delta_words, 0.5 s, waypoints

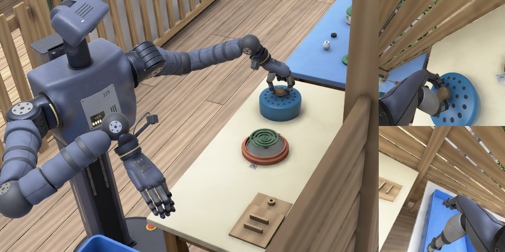R -196 1035 1048, 0 100 0, 66 0 -75, 96, tips 15 -12 123, 21 106 124, 4 106 125, -13 107 122, -28 104 102. L 213 1205 1735, 0 100 0, -99 0 10, 27, tips 15 -25 124, 24 -68 125, 6 -68 125, -10 -40 64, -22 -39 58. Base. Camera 1290, -6 61 79, 99 11 0

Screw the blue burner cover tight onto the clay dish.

R right 0 L left 12 up 50 near 35 tipaway 0 close 15t503467487i497518494m499516493r500500495l501499496 B500500500
